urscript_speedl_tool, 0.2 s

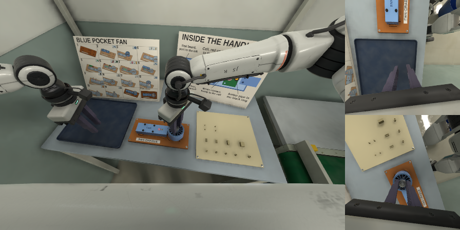R 14 425 235, 0 100 0, -62 0 -78, 26. L -325 425 240, 0 100 0, 3 0 -100, 29. Base. Head 0 55. Camera 494, 0 82 57, 100 0 0

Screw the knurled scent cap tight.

speedl(in_tool([0.000, 0.000, 0.003, 0.00, 0.00, 0.28]), a=5) # right
rq_move(216) # right
speedl(in_tool([0.000, 0.000, 0.000, 0.00, 0.00, 0.00]), a=5) # left
rq_move(198) # left
set_base([0.000, 0.000, 0.00])
set_head([0.00, 0.00])
